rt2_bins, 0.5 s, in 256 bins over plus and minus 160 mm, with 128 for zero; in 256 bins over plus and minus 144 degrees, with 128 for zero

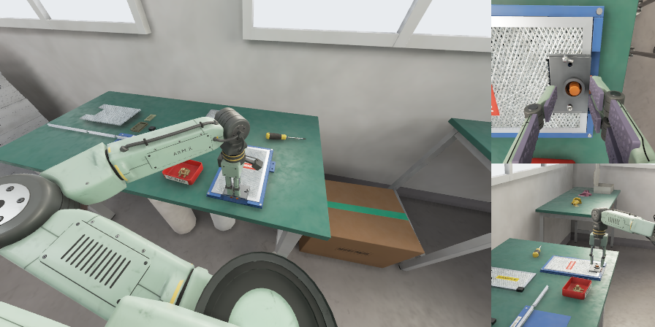R 555 129 55, 0 0 -100, -100 1 0, 41. Base. Head 13 47. Camera 234 18 529, 67 16 -73, 23 -97 0

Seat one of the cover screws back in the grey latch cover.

0 134 114 138 128 128 90 223 128 128 128 128 128
